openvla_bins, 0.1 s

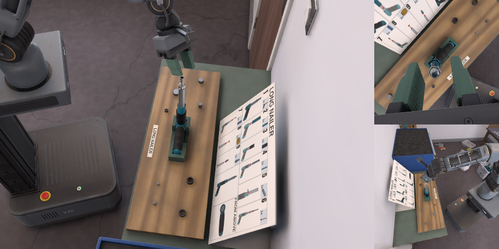R -13 -157 1014, 28 84 46, -71 50 -49, 36. Camera 1132, 2 -54 -84

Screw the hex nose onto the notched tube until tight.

127 129 133 154 118 140 97
